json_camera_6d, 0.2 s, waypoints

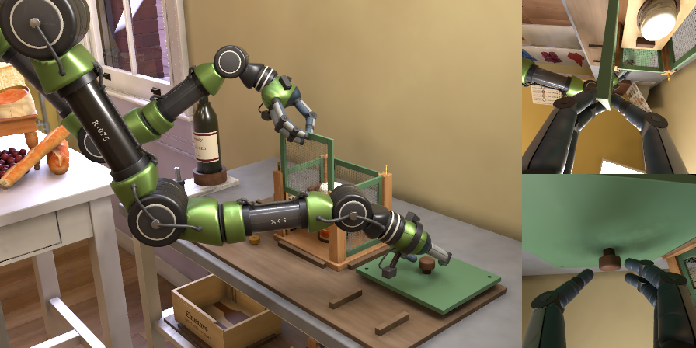R 334 165 1291, 54 40 74, -74 -19 65, 43, tips 0 -31 145, 12 30 147, -12 30 147. L 93 -84 1377, 44 80 -40, 84 -20 51, 0, tips 0 9 145, 12 -7 146, -12 -8 147. Base. Camera 688, -6 -94 -34
{"right": {"position": [0.334, 0.165, 1.291], "rotation": [-0.404, 0.894, -0.192, -0.738, -0.194, 0.646], "gripper": 0.043, "thumb": [0.000, -0.031, 0.145], "index": [0.012, 0.030, 0.147], "middle": [-0.012, 0.030, 0.147]}, "left": {"position": [0.093, -0.084, 1.377], "rotation": [-0.325, 0.559, 0.763, 0.838, -0.203, 0.506], "gripper": 0.000, "thumb": [0.000, 0.009, 0.145], "index": [0.012, -0.007, 0.146], "middle": [-0.012, -0.008, 0.147]}, "base": [0.000, 0.000, 0.000]}

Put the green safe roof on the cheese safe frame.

{"right": {"position": [0.335, 0.180, 1.296], "rotation": [-0.403, 0.895, -0.192, -0.737, -0.194, 0.647], "gripper": 0.026, "thumb": [0.000, -0.019, 0.145], "index": [0.012, 0.018, 0.147], "middle": [-0.012, 0.018, 0.147]}, "left": {"position": [0.096, -0.031, 1.397], "rotation": [-0.324, 0.560, 0.762, 0.838, -0.205, 0.506], "gripper": 0.000, "thumb": [0.000, -0.013, 0.132], "index": [0.012, 0.011, 0.136], "middle": [-0.012, 0.016, 0.134]}, "base": [0.000, 0.000, 0.000]}
